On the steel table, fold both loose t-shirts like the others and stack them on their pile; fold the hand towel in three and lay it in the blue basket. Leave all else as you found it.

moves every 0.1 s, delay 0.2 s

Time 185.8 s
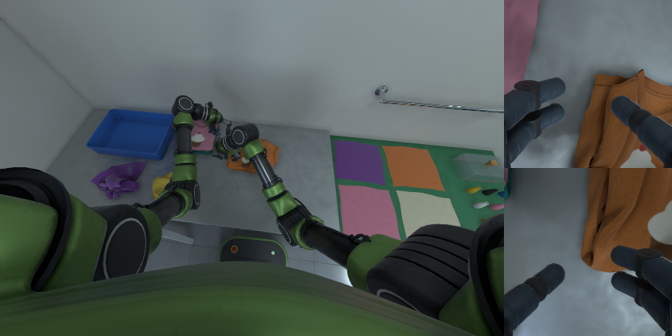C561 R469673357491598519600509503037t500472646i512526647m488526646e531648275 L461672397525594521596473504036t500527645i512474647m488474646e437644301 E505562

hold
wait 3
L502499499
R502499499
hold
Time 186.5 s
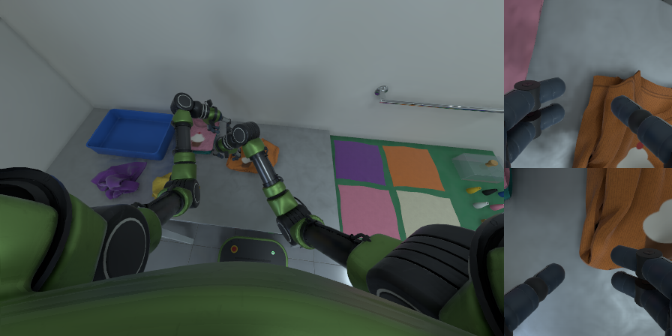C561 R469672357491598519600508502037t500472646i512526647m488526646e531648275 L460671398525594521596473504036t500527645i512474647m488474646e437643301 E505562

hold
hold
R503499499t500503500i500497500m500497500 L501499498500499500500t500497500i500503500m500503500
R505499499500501500500t500504499 L501499498499498500500t500496499i500503499m500502500
R510498499499503500500t500503500i500497500 L501499499499497500500t500497500i500503500m500502500
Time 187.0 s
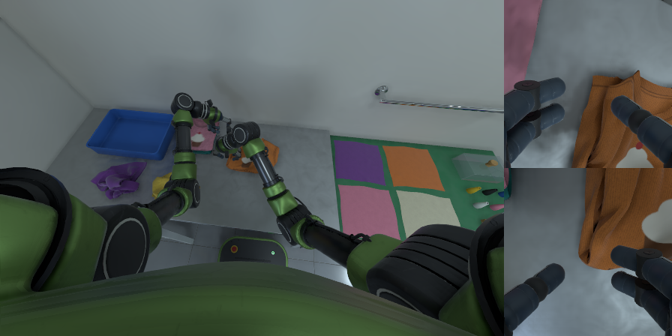C561 R469672357491598519600508503037t500472646i512526647m488526646e531648275 L461671398525594521596473504036t500527645i512474647m488474646e437643301 E505562

R515497500499505501500t500506498i500496499m500496499 L502499499498496500500t500496499i500504499m500503499
R522496501498507501500t500499500i500499500m500500501 L502499499497494500500t500490497i500508498m500508498
R527496501498509501500t500499500 L502499499496492500500t500499500i500501500m500501500
R532496502497511501500t500498501m500501500 L503499499495490500500t500504501i500497501m500498501
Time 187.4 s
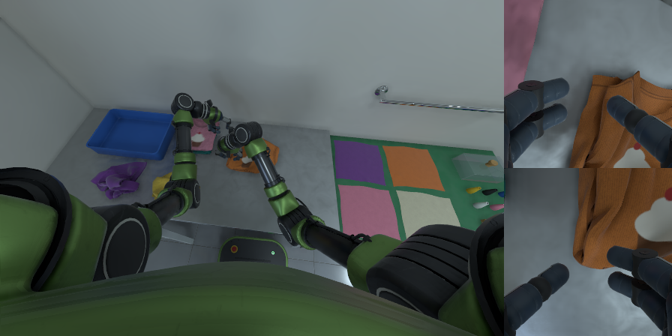C561 R472672357492598518600509500029t500477645i512523646m488523646e532649275 L461671397525595520596473507029t500523645i512477646m488477646e437644301 E505562

R536497504497512501500 L503499499494489500500t500506502
R538496507496514501500 L504498499494488500500
R538497508496514501500 L505498500493487501500
R536497509496515501500 L507499500493487501500
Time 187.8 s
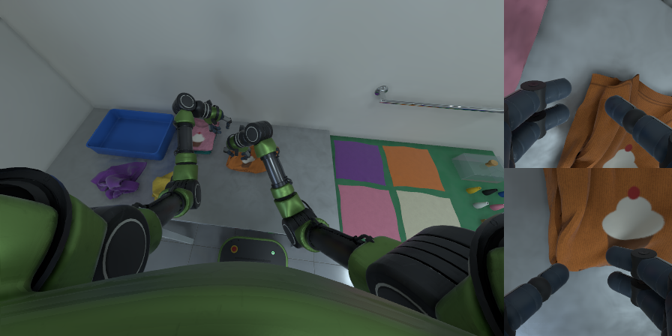C561 R482671358492598516599510488030t500476645i512523646m488523646e536650273 L461671397523596517595474519028t500523645i512478646m488478646e438644301 E505562

R534498510496515501500 L507499499493487500500
R531498512496515501500 L507499499494487500500
R528498513496515501500 L507499499494486500500
R525499514496516501500 L508499499494486501500
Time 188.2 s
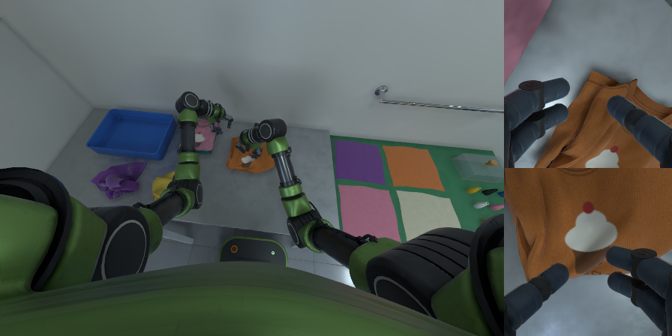C561 R494670361493599513595511470030t500476645i512523646m488523646e540651273 L463671398520597512591477535030t500524645i512477646m488477646e439644301 E505562

R522499514496517501500 L509499499494486501500
R520501516497518501500 L510500499495486502500
R519501518497518501500 L512501499496486502500
R518503520497518500500 L515502499496486503500
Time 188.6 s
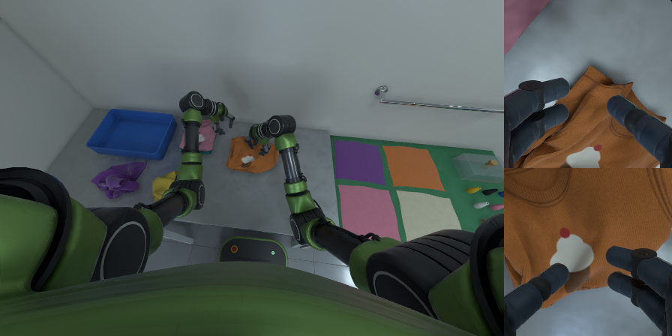C561 R504670366493599508586510450030t500476645i512523646m488523646e542650275 L466671397517598508583482553030t500524645i512477646m488477646e441644300 E505562

R517503523497519501500 L517502499496486503500
R516505525496519501500 L519503499496486503500
R515506527496519501500 L520504500496486503500
R513506528497519500500 L521505499496487503500
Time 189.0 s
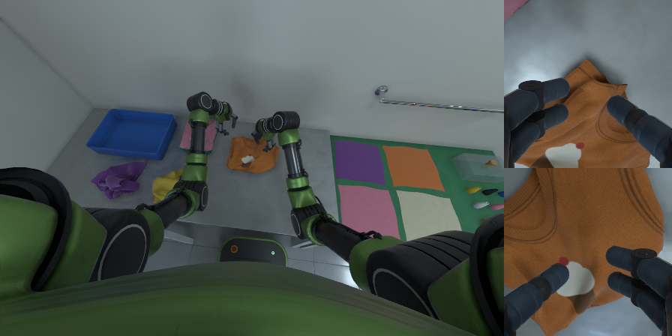C561 R511671373494600506573508432030t500476645i512523646m488523646e543648280 L471672397513599505573487567030t500524645i512477646m488477646e445644300 E505562

R512507528497518500500 L521505499497487502500
R509506526498516501500 L520505499497488502500
R507505524498514501500 L518505500498490502500
R504505520498512500500 L516504499498492502500
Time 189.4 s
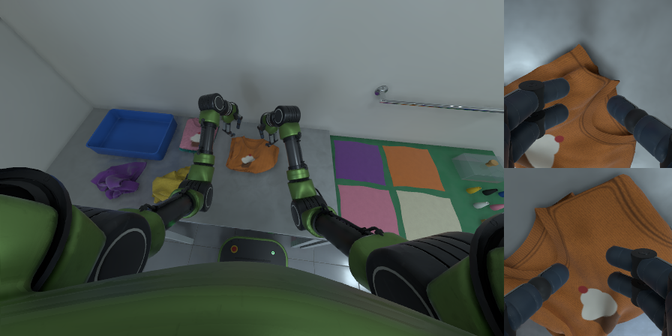C561 R515674383494600502556505417030t500476645i512523646m488523646e542645286 L477674397509600502562493578030t500524645i512477646m488477646e449644300 E505562

R503504516499509500500 L512503499498493501500
R501503511500506500500 L509502499499495501500
R501501507500504500500 L505501499499497501500
R500500503
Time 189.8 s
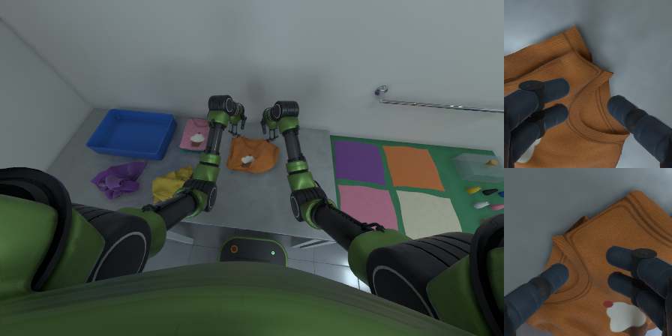C561 R517675389493600500545503411030t500476645i512523646m488523646e542642290 L482675397507600500554496584030t500524645i512477646m488477646e451643300 E505562

L502499499
L501499499
hold
hold
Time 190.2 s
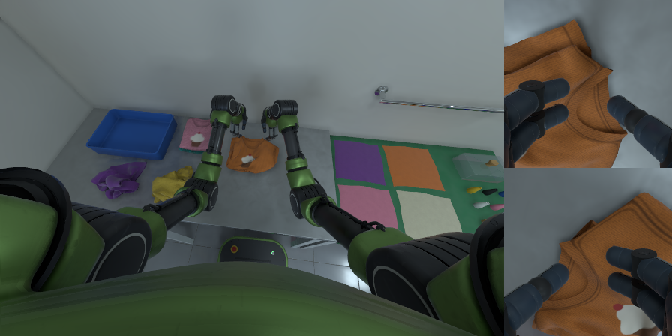C561 R517676391493600500542503409030t500476645i512523646m488523646e542641292 L484676397507600499552497585030t500524645i512477646m488477646e452643301 E505562

hold
hold
L499499499
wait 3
R499501500 L500501500
R499503502499500499500 L501503502499500501500
R497507505497500498500 L501506504497500503500
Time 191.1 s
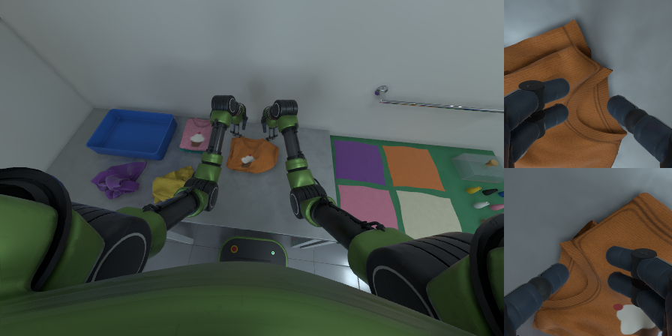C561 R517676391493600500542503409030t500476645i512523646m488523646e542641292 L483676397507600499552497585030t500524645i512477646m488477646e452643301 E505562

R495510508496500496500 L502509507496500504500
R494515510495500495500 L503512509494500506500
R493517512494500494500 L503515510493500507500
R494518511493500493500 L503516510492500508500
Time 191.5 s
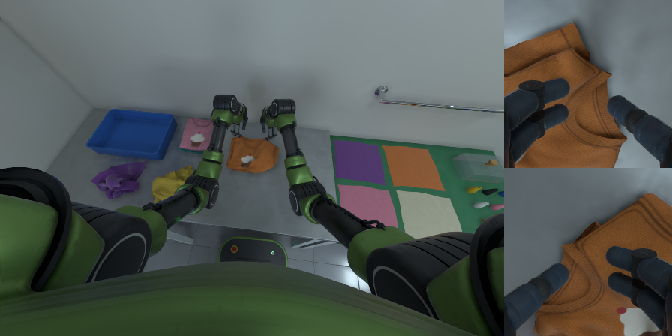C561 R516678393495600498542500409030t500476645i512523646m488523646e541639295 L484678398504600497552501585030t500524645i512477646m488477646e453641303 E505562

R494517509493500493500 L502517509492500508500
R495516506494500494500 L502516506493500508500
R497515503495500495500 L502514503494500506500
R499514501497500497500 L501513500497500504500
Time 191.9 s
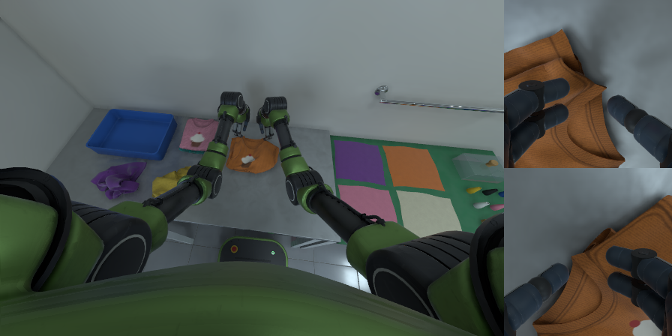C561 R514685397504599488542488410030t500476645i512523646m488523646e536631304 L484685402494599486551515584030t500524645i512477646m488477646e457634312 E505562

R500513499 L500512499
R500511498 L500510499
R500508498 L500508499
R500505499 L500505499
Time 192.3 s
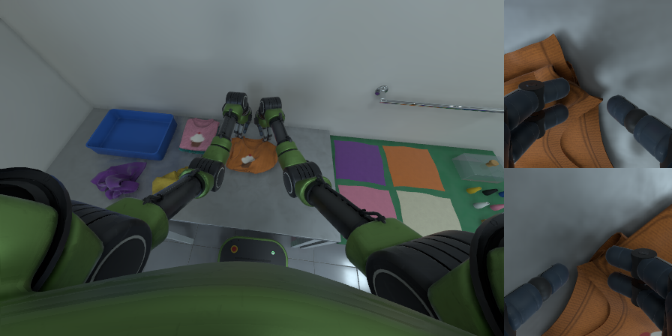C561 R513690398507598484541483410030t500476645i512523646m488523646e535629306 L485689402489598482551521584030t500524645i512477646m488477646e458632314 E505562

R501503499 L500503499
hold
hold
hold
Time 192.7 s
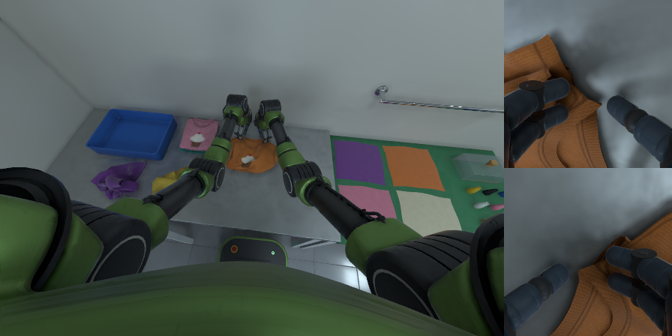C561 R513693398507598484541483410030t500476645i512523646m488523646e535628306 L485691403489598483551521584030t500524645i512477646m488477646e458632314 E505562

R500499498t500504500i500496500m500497500 L500499498t500496500i500504500m500503500
R501499497m500496500 L499499497m500504500
R501499495t500505500i500495500 L498499496t500495500i500505500m500504500
R502499495t500505500i500495500m500496500 L498498495t500495500i500505500m500504500
R502499494t500505500i500495500m500496500 L498498495t500495500i500505500m500504500
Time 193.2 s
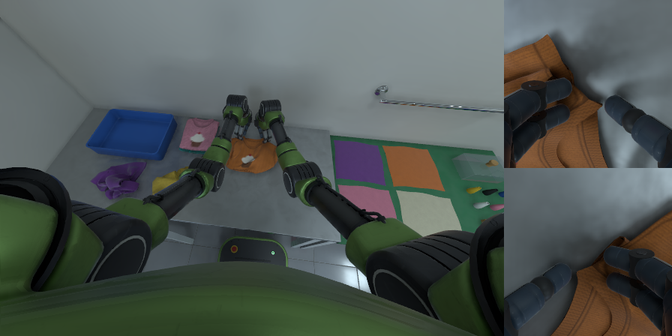C561 R514693398507599484541483410024t500479645i512520646m488521646e535629305 L484692402489598483551520584024t500521645i512480646m488480646e458632313 E505562

R503498495t500505500i500495500m500496500 L498498495t500495500i500505500m500504500
R503498495t500505500i500495500m500496500 L498499495t500495500i500505500m500504500
R502498495t500505500i500495500m500496500 L498498495t500495500i500505500m500504500
R502498495t500505500i500495500m500496500 L498498495t500495500i500505500m500504500
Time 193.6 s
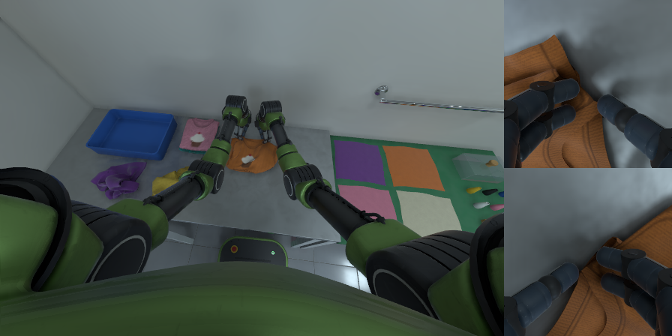C561 R514692396507599484541483410013t500485645i512514647m488516646e536631304 L484691401489598483551520584013t500515645i512486646m488484646e457634312 E505562

R502499495t500505500i500495500m500496500 L498498496t500495500i500505500m500504500
Rt500505500i500495500m500496500 Lt500495500i500505500m500504500
Rt500505500i500495500m500496500 Lt500495500i500505500m500504500
Rt500505500i500495500m500496500 Lt500495500i500505500m500504500
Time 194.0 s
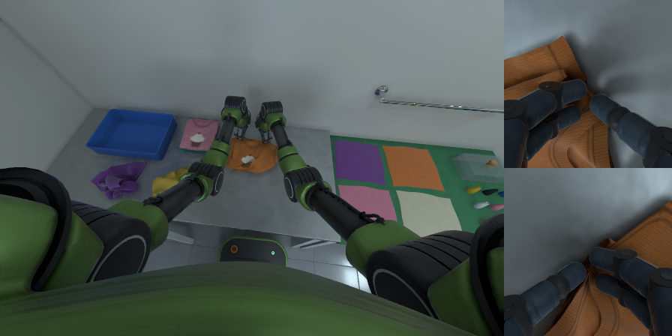C561 R515692395507599484541483410003t500490645i512509647m488512646e536632303 L483691400489598483551520584003t500510645i512491647m488488646e457635311 E505562

R500499499t500505500i500494500m500496500 Lt500495500i500505500m500504500
Rt500505500m500495500 Li500505500m500505500
Rm500494500 L500499498m500505500
Rm500493499 Lm500505500
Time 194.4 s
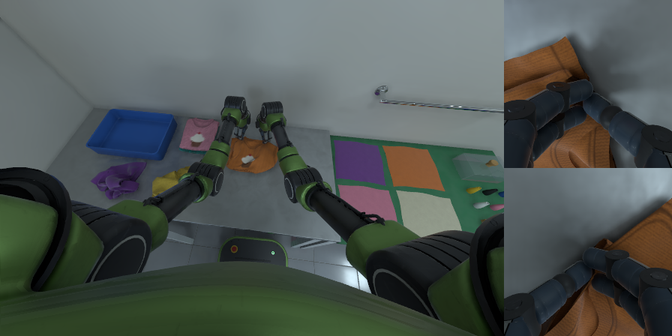C561 R515692395507599484541483410000t500495646i512504647m488509647e536632303 L483691400489598483551520584000t500504646i512495647m488493646e457635311 E505562

Rt500505498m500496498 Li500504498m500502499
Rt500510496i500492497m500493497 Lt500491496i500508496m500505497
Rt500514493i500489495m500489495 Lt500487494i500512495m500508496
Rt500517491i500487493m500487494 Lt500484492i500513494m500510495
hold
